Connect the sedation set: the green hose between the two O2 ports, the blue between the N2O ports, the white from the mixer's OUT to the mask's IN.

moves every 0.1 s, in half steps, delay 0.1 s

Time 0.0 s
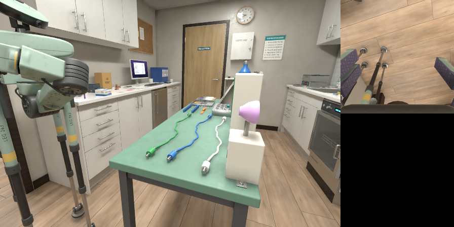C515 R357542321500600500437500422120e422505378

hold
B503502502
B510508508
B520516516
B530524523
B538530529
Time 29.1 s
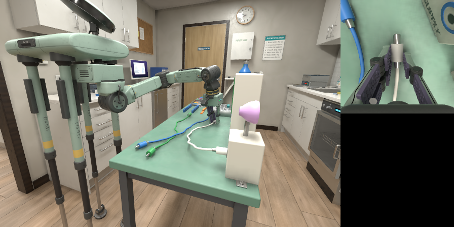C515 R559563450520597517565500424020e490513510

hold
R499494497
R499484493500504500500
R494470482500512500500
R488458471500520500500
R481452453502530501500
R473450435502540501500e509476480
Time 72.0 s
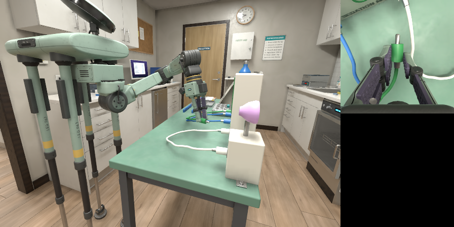C515 R533548411519597483434499425020e491506505

R554514495500462500500
R542514494500474500500
R530512495501482498500
R517508496501490498500
R510506498
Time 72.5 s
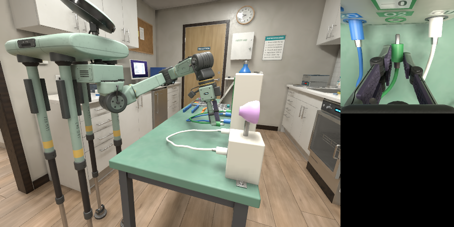C515 R546551409523597490459500409020e497507498

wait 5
R498500499
hold
hold
hold
R503498499
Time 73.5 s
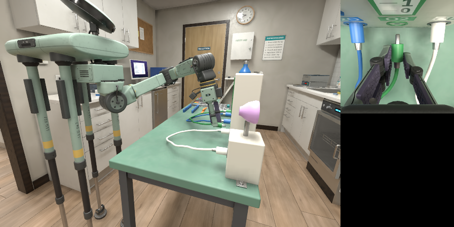C515 R547552409524597490461500408020e498508497

R505498498500498500500
R510500496
R514500493500498500500
R516500492
R518500493
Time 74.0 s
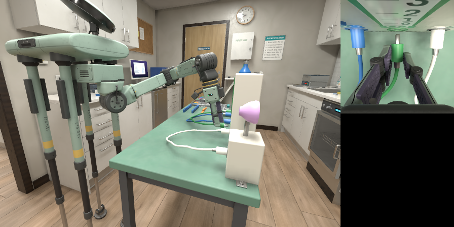C515 R549552408524597490462500407020e499508496

R521502491
R521500491
R522500490e506494485
R522500490
R522500490
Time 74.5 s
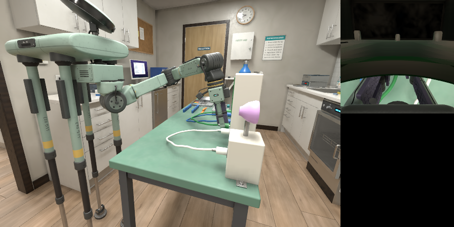C515 R553552406522597491462500407020e501508492

R522500490
R516500494
hold
hold
R505500498
R495500502
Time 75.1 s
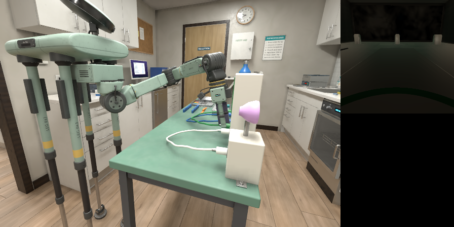C515 R554552406522597491462500407020e502508491

R493500501
hold
hold
R496498500500500500514
R497498501
hold
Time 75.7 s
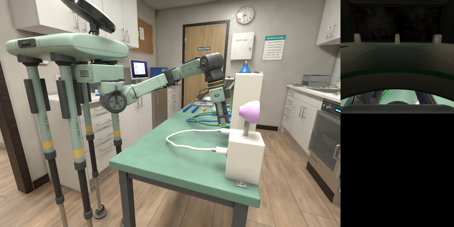C515 R554552406524596490462500407020e501508492

R502500501
hold
hold
hold
R497492501499500502516
R492482503
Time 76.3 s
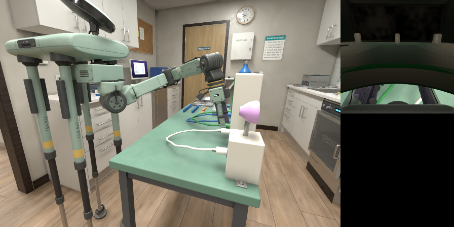C515 R554552406524597490462500407034e501508492

R479464509500500500500
R463446515e479472515
R442432524e473474523
R427428530e476492531
R418436535
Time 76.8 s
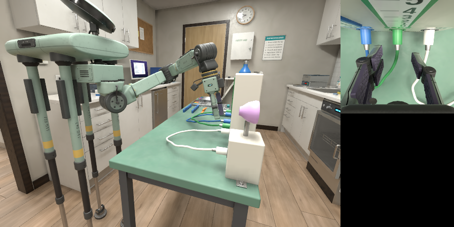C515 R546541409524596490462500407050e497503496

R415446536
R427460530
R445472522
R465484516
R479492509
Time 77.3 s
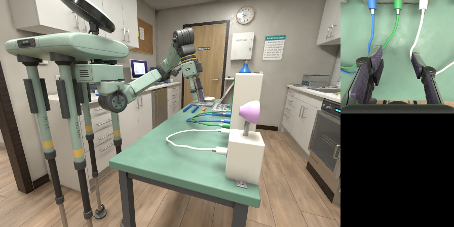C515 R527528417525596490462500407050e489501505

hold
hold
hold
hold
hold
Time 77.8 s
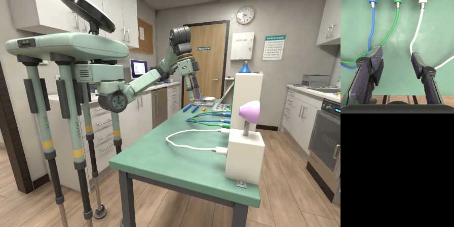C515 R524526418524597490462500407050e488501506

hold
hold
hold
hold
hold
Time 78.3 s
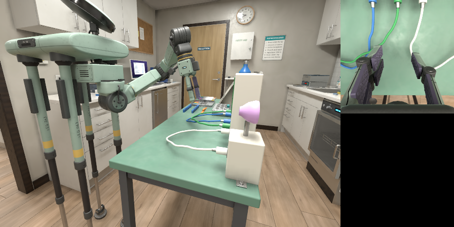C515 R524526418524597490462500407050e488501506

hold
hold
hold
hold
hold
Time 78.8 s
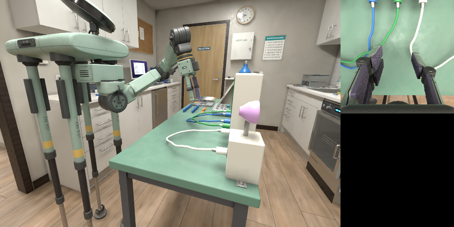C515 R524526418524597490462500407050e488501506

done
